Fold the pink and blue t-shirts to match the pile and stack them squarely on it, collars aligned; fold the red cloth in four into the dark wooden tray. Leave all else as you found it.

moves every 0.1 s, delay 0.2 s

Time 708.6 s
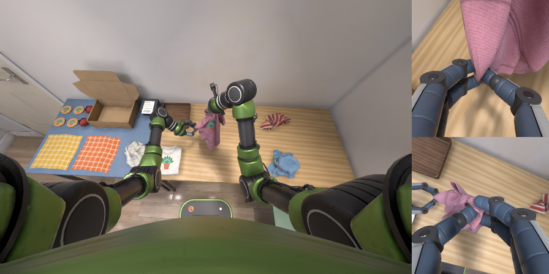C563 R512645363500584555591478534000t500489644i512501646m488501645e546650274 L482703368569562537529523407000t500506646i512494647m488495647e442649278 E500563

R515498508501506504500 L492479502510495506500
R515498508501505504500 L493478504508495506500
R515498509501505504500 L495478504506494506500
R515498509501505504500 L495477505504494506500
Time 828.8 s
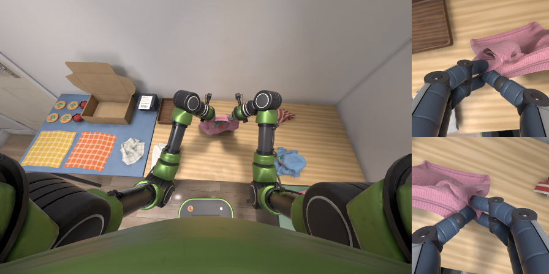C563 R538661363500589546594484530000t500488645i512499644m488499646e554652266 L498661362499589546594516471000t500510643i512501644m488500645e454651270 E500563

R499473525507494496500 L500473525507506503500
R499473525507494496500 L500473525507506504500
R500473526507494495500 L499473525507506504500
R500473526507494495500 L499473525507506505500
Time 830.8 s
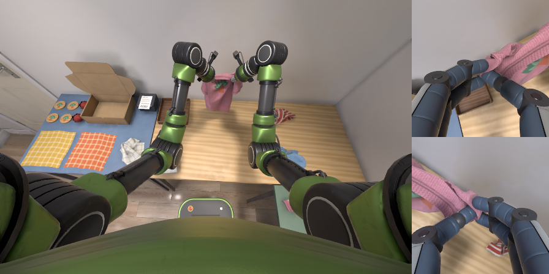C563 R538629398500570571578456544000t500488645i512499644m488500646e553637300 L497629398499570571579544458000t500510643i512501644m488500645e462635300 E500563

R500499498 L499499497
hold
hold
hold
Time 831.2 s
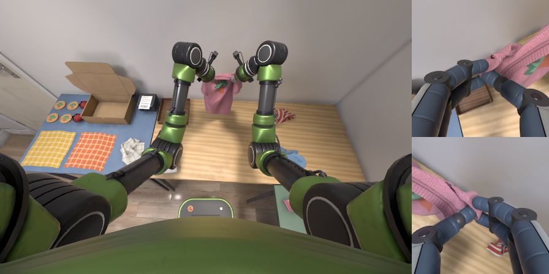C563 R538629398500570571578456544000t500488645i512499644m488500646e553637300 L497629397499570571579544458000t500510643i512501644m488500645e462635300 E500563

hold
hold
hold
hold
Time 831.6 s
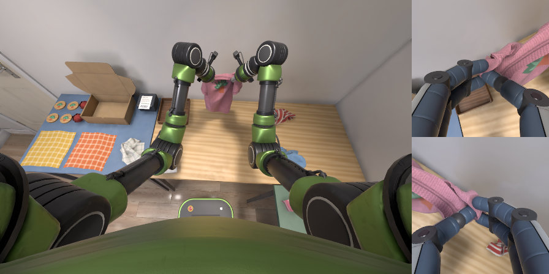C563 R538629398500570571578456544000t500488645i512499644m488500646e553637300 L497629397499570571579544458000t500510643i512501644m488500645e462635300 E500563

hold
hold
hold
hold
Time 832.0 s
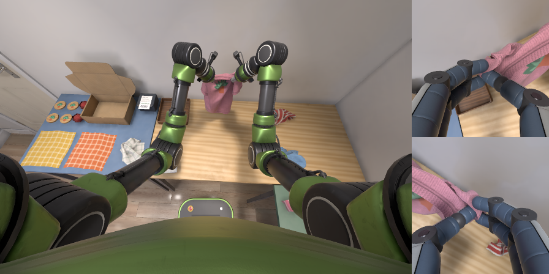C563 R538629398500570571578456544000t500488645i512499644m488500646e553637300 L497629397499570571579544458000t500510643i512501644m488500645e462635300 E500563

hold
hold
hold
hold
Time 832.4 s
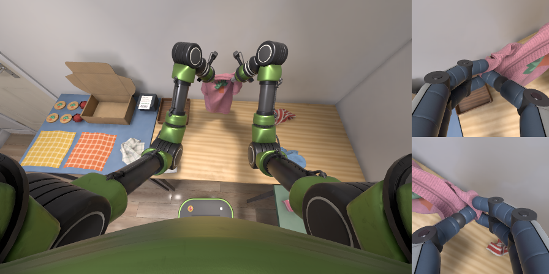C563 R538629398500570571578456544000t500488645i512499644m488500646e553637300 L497629397499570571579544458000t500510643i512501644m488500645e462635300 E500563

hold
hold
hold
hold
hold
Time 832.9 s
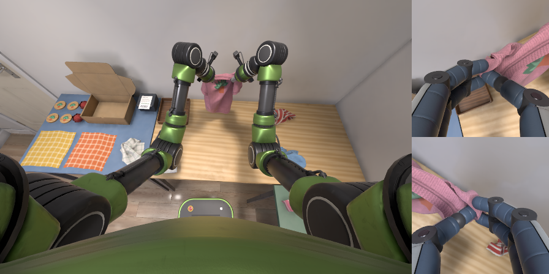C563 R538629398500570571578456544000t500488645i512499644m488500646e553637300 L497629397499570571579544458000t500510643i512501644m488500645e462635300 E500563

hold
R500499511 L499500511
R500500524 L499500524
R500500540501500500500 L499501541501501500500
R500502550 L500502551
R500503551502500500500 L500503552502501500500
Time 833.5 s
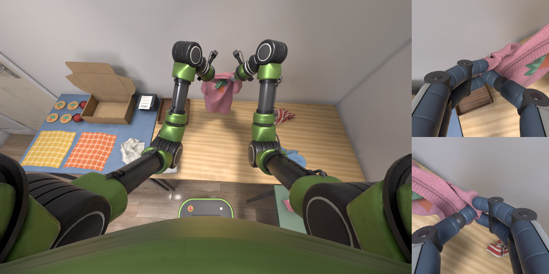C563 R538628401500570571578456544000t500488645i512499644m488500646e553636302 L497629400499570571579544458000t500510643i512501644m488500645e462633302 E500563

R500504547 L500504547
R500505538502500500500 L499504538503500500500
R500506529503500500500 L499505529
R500507520 L500507521503500500500
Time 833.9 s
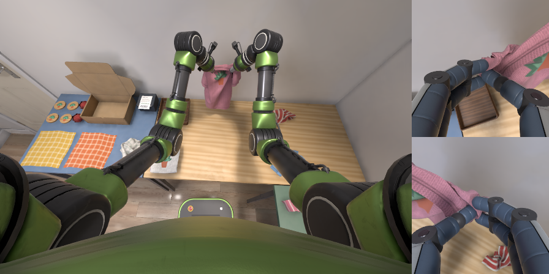C563 R538630416500570572578456543000t500488645i512499644m488500646e553629310 L497630416500570572579544458000t500510643i512501644m488500645e463625310 E500563

R500509513 L500509514
R499512506 L500513506
R499517498 L499516497
R499523487 L499522487500501500500
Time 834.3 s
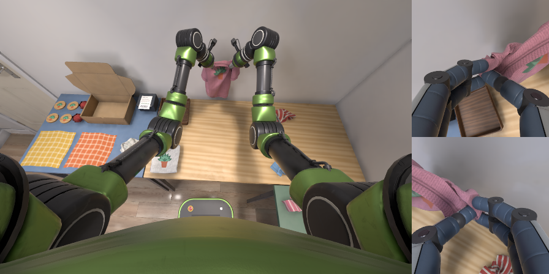C563 R538632425500568573578455542000t500488645i512499644m488500646e553625314 L497632425499568573579545459000t500510643i512501644m488500645e463621314 E500563

R499526477499500500500 L499527477499500500500
R500525471499501501500 L500527471498500499500
R500522468498502501500 L500523468497499498500
R500519466497502502500 L500519466497498498500
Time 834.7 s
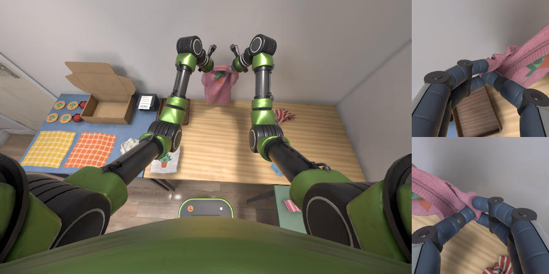C563 R538639423500568573578455542000t500488645i512499644m488500646e553628310 L497639423500568573579545458000t500510643i512501644m488500645e462625311 E500563

R500518465496502502500 L499517465497498498500
R499517465496502502500 L499517465497497498500
R500517465496502502500 L499517465497498498500
R499517466497502502500 L499517466496498498500
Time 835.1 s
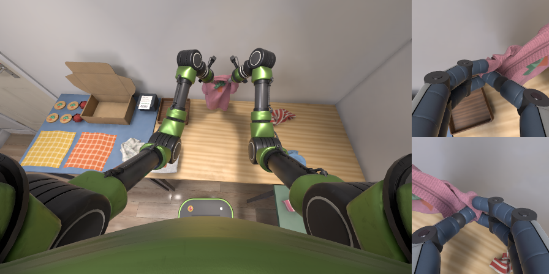C563 R538646413500570571580458542000t500488645i512499644m488500646e553636302 L497646413500570571580542458000t500510643i512501644m488500645e461633303 E500563

R500518466496502502500 L499518466496498498500
R499519466496502502500 L499519467496498498500
R500520467496502501500 L500520467496498499500
R499521467496502501500 L500521467496499499500
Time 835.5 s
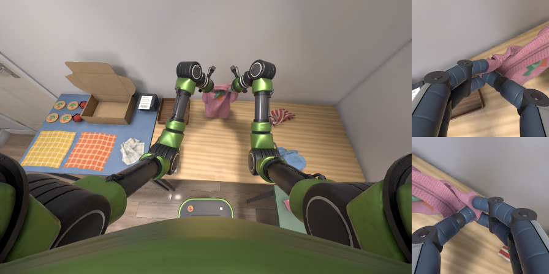C563 R538652402500573568582461542000t500488645i512499644m488500646e554642293 L497652402500573569582539459000t500510643i512501644m488500645e459639295 E500563

R500521468496501501500 L500521467496499499500
R499521468496501501500 L499521468496499499500
R500521468496501501500 L499521469496498499500
R500522468496502501500 L499521469495498499500
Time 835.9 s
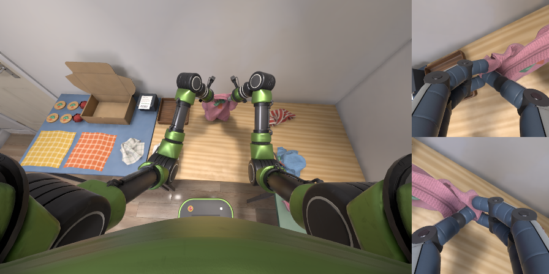C563 R538659392500576565583464542000t500488645i512499644m488500646e554646284 L497659392500576565583536458000t500510643i512501644m488500645e458644287 E500563

R500520470496502501500 L499521470496498498500
R500515479 L500515478497499499500
R499507488498501501500
hold
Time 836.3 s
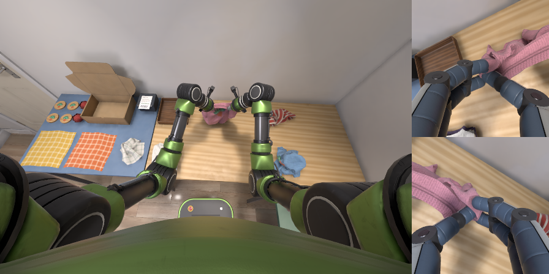C563 R538666382500579562585467542000t500488645i512499644m488499646e554650275 L497666382500579561585533458000t500510643i512501644m488500645e456648279 E500563

hold
L499500499
hold
R500500498 L499500498
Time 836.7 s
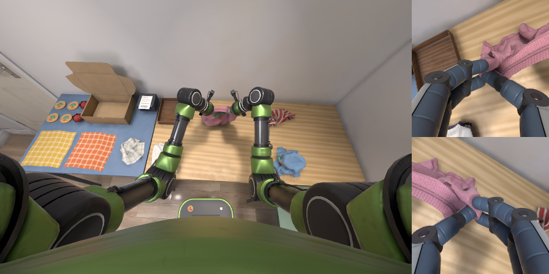C563 R538668379500580560585468542000t500488645i512499644m488499646e554651273 L497668379500580560585532458000t500510643i512501644m488500645e455649277 E500563

R500505491499500500500 L499505491499500499500
R500513482498501501500 L499512482497499499500
R500519475496501501500 L500519474496498499500
R499522471496502501500 L500522471496498499500
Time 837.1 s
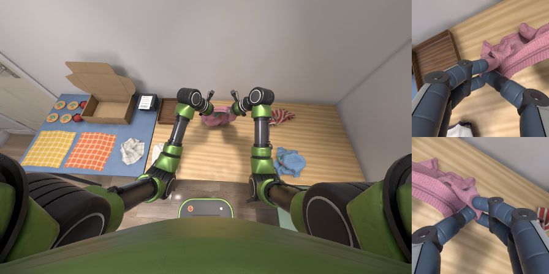C563 R538668379500580560585469542000t500488645i512499644m488499646e554651273 L497669379500580560585532458000t500510643i512501644m488500645e455649276 E500563

R499523470495502501500 L500523470496498499500
R499524470495502501500 L499524470496498498500
R500524470495502501500 L499525470495498498500
R500524471495502501500 L499525471495498498500
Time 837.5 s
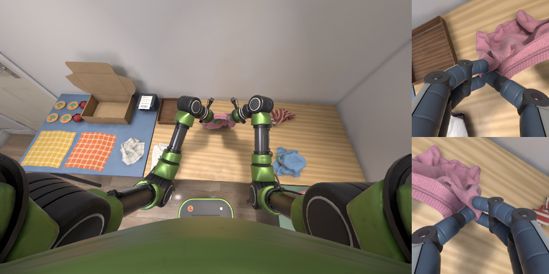C563 R538675371500583556586471542000t500488645i512499644m488499646e554653265 L497675371500582557586529459000t500510643i512501644m488500645e453651269 E500563

R500524471496502501500 L500524471495498499500
R500524471495502502500 L500524471495498499500
R500525470495502502500 L500524470495498499500
R500524470495503502500 L499524471495497498500
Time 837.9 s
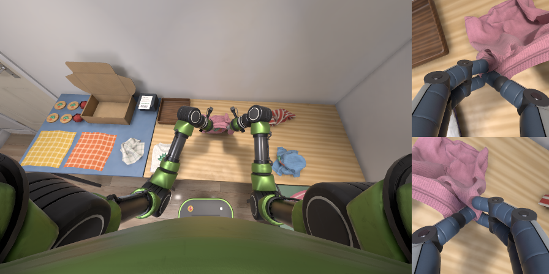C563 R538683362500585552588475541000t500488645i512499644m488499646e554654257 L497683362500585552588525459000t500510643i512501644m488500645e451653262 E500563

R500524471495503501500 L499525471494497498500
R499524471494503501500 L499525471494497498500
R499525471494503501500 L500525471494497499500
R499525471494503501500 L500525471494497499500
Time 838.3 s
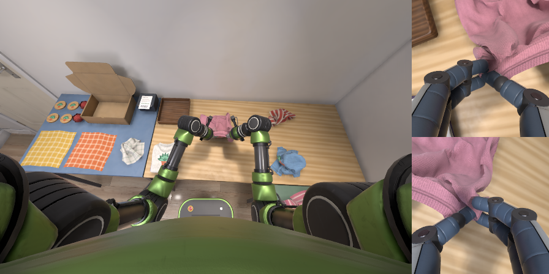C563 R538691353500588547589479540000t500488645i512499644m488499646e554655249 L497692353500588547589521460000t500510643i512501644m488500645e448654255 E500563

R500525471494503501500 L500524471495497499500
R500525471494503502500 L499525471495497498500
R500525471495503502500 L499525471495497498500
R500525471495503502500 L499525471494497498500
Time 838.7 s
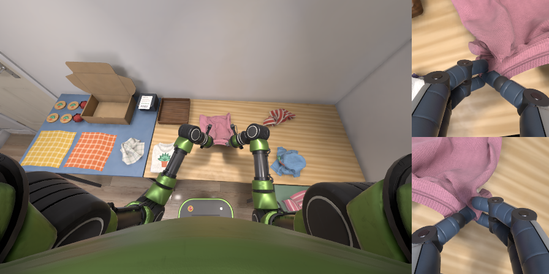C563 R538700343500591541591482538000t500488645i512499644m488499646e554655241 L497700343500591541591518462000t500510643i512501644m488500645e446655249 E500563

R500525472494503501500 L500525471493497499500
R500525472493504501500 L500525472493496499500
R500525472492504501500 L500525472492496499500
R500525472491505501500 L499525472492495498500
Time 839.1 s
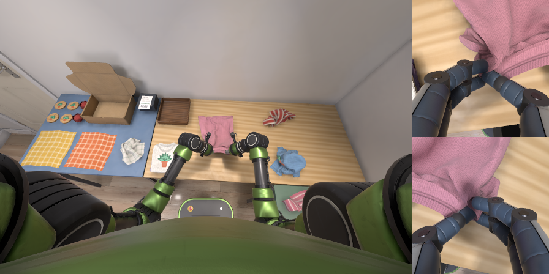C563 R538708335500594535592486536000t500488645i512499644m488499646e554654235 L497708334500594535592513464000t500510643i512501644m488500645e443655244 E500563

R500525472491505501500 L499525473491495498500
R500525472491505501500 L499526472491495498500
R499526472491505501500 L500526472491495499500
R500525473492505501500 L500525472491495499500
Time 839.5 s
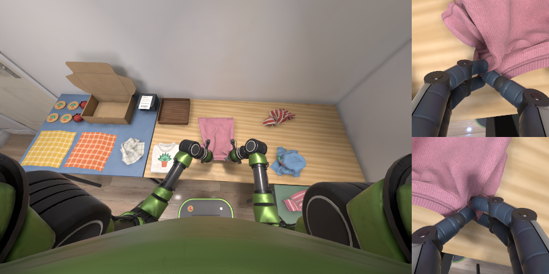C563 R538716326500596526594491533000t500488645i512499644m488499646e554654231 L497716326500596527594509468000t500510643i512501644m488500645e441655240 E500563

R500523475493505501500 L500522475493496499500
R500518480494504501500 L499518480494496499500
R500511487 L500512487
hold
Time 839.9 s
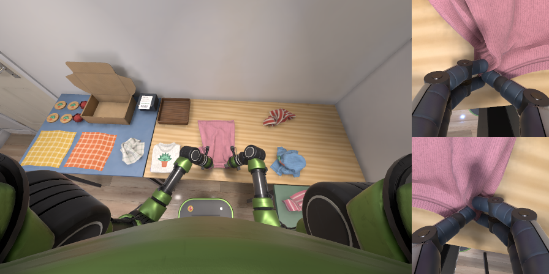C563 R538725317501599517596495528000t500488645i512499644m488499646e554653228 L497725317500599517596505473000t500510643i512501645m488500645e440654238 E500563

R500502497 L500502497
hold
hold
hold
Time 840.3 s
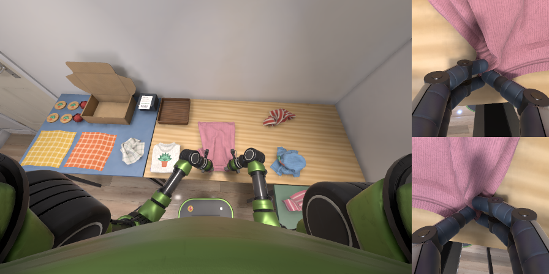C563 R538727314500599514596496526000t500488645i512499644m488499646e554653227 L497728314500599514597504475000t500510643i512501645m488500645e439654237 E500563

hold
Rt500522487i500489493m500485490 Lt500481489i500513492m500513491
Rt500506496i500506500m500503498 Lt500496497i500495499m500496498
Rt500490500i500517502m500520500 Lt500512502i500483501m500484501
Rt500485502i500525503m500522501 Lt500517503i500476502m500477502
Rt500483503i500525503m500525502 Lt500519503i500475502m500475502
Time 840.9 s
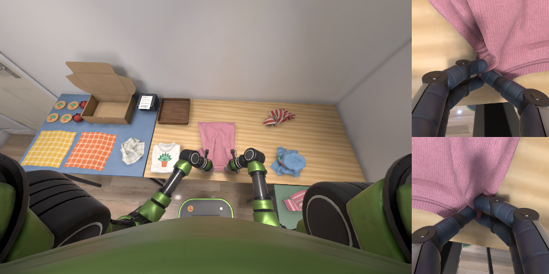C563 R538728314500599514596496526000t500489643i512502644m488502645e554653227 L497728314500599514597504475000t500509642i512498644m488497644e439654237 E500563

Rt500491501i500514501m500513501 Lt500509501i500486501m500486501
Rt500498500i500505500 Li500495500
Lm500500501
Ri500499500m500499500 Lt500499500i500501500m500501500
